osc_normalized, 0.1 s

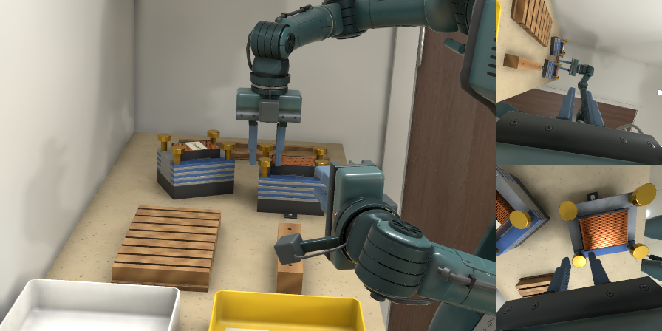R 403 -248 100, 0 0 -100, -99 13 0, 34. L 410 212 219, 9 -100 1, 1 1 100, 17. Base. Camera 646 1118 553, -15 -94 -32, -99 14 5

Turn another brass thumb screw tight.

[0.001, 0.001, 0.011, 0.000, 0.000, 0.048, 0.39, 0.000, 0.000, 0.000, 0.000, 0.000, 0.000, 0.69, 0.000, 0.000, 0.000]
